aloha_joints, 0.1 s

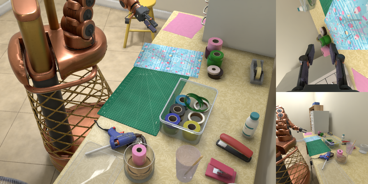R joints -35 13 -13 34 -50 18 87, 454 -27 897, 35 -86 -37, 7 42 -90, 37. Torso joints 560. Camera -154 -1321 1770, 27 67 -69, 93 -37 0
[-0.619, 0.230, -0.234, 0.588, -0.879, 0.306, 1.516, 0.39, 0.560]

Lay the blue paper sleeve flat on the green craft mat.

[-0.752, 0.288, -0.198, 0.557, -0.818, 0.360, 1.500, 0.39, 0.560]
